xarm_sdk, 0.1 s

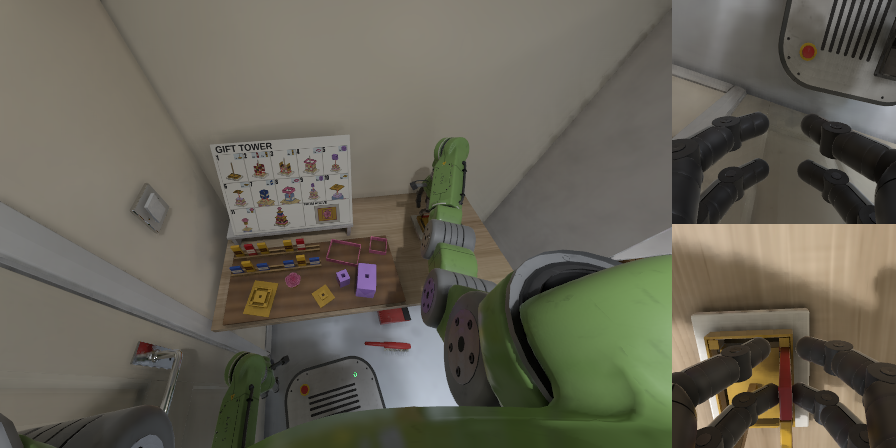R 570 -487 936, -1 0 -100, 99 -13 -1, 16, tips 18 -16 147, 18 16 146, -18 11 147, -18 -10 147. L 196 190 678, 0 0 -100, -98 -20 0, 21, tips 18 18 146, 18 -18 147, -18 -18 147, -18 18 147. Base. Head -14 53. Camera 104 -19 1592, 58 -14 -80, -24 -97 0
right.set_servo_cartesian([569.9, -487.4, 936.4, -179.4, 0.3, 82.3])
right.set_gripper_position(110)
right.move_thumb(18.4, -16.3, 146.9)
right.move_index(18.4, 16.1, 146.5)
right.move_middle(-18.4, 11.0, 147.0)
right.move_ring(-18.4, -9.5, 146.7)
left.set_servo_cartesian([195.9, 190.0, 678.1, -179.9, 0.2, -78.6])
left.set_gripper_position(138)
left.move_thumb(18.4, 18.4, 146.4)
left.move_index(18.4, -18.1, 146.8)
left.move_middle(-18.4, -18.1, 146.8)
left.move_ring(-18.4, 18.0, 146.6)
base.move(0.0, 0.0, 0.0)
head.move(-13.9, 53.3)

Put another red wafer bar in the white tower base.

right.set_servo_cartesian([570.3, -486.8, 935.5, -179.4, 0.3, 82.3])
right.move_index(18.4, 16.7, 146.4)
right.move_middle(-18.4, 2.2, 143.5)
right.move_ring(-18.4, -1.0, 143.1)
left.set_servo_cartesian([195.9, 189.9, 678.1, -179.9, 0.1, -78.6])
left.set_gripper_position(140)
left.move_thumb(18.4, 18.3, 146.4)
left.move_index(18.4, -17.7, 146.9)
left.move_middle(-18.4, -17.7, 146.9)
left.move_ring(-18.4, 17.7, 146.9)
base.move(0.0, 0.1, 0.0)
